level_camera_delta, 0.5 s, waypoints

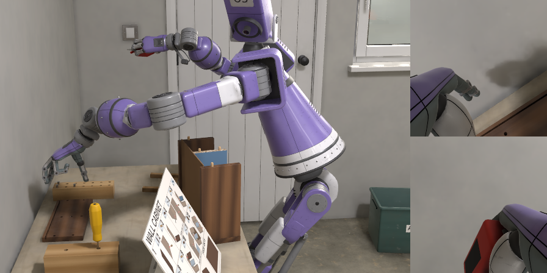R -257 339 2258, -55 34 76, -83 -16 -53, 33, tips -4 21 121, 21 65 124, 3 74 126, -16 67 122. L -441 645 1655, -3 100 0, 100 3 8, 96, tips 15 12 123, 24 -104 125, 7 -107 126, -10 -40 66. Base. Camera 791, 0 29 96, 100 1 0

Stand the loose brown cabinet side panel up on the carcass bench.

R500499500500500500485t515548480i499475489m501482494r503494498 L500582500500500500500i500498500m500500500r500500500 B500500500
